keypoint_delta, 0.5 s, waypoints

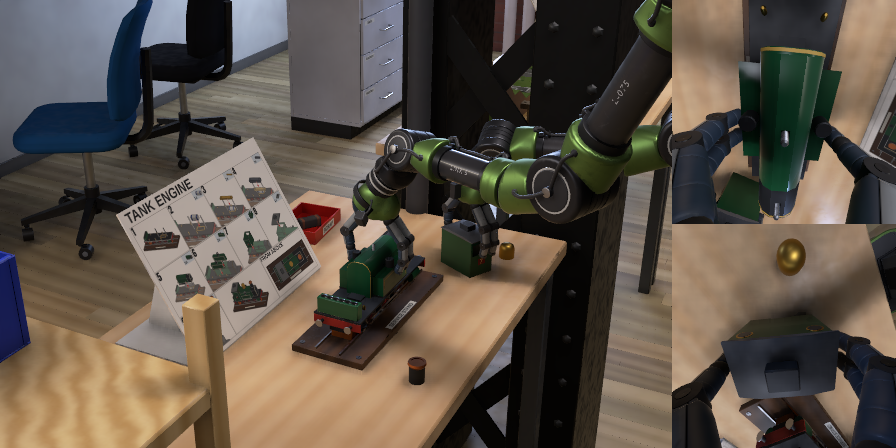R 254 843 1727, 0 100 0, 56 -1 -83, 103, tips 0 -61 145, 12 60 147, -12 59 146. L 62 798 1556, 1 100 0, -88 1 48, 84, tips 0 51 145, 12 -50 147, -12 -50 147. Base. Camera 1756, -1 42 91, 100 2 0

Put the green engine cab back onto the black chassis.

R500512499496499505504501499t500500500i500500500m500500500 L502504499509498495483502509t500494500i500506500m500506500 B500500500
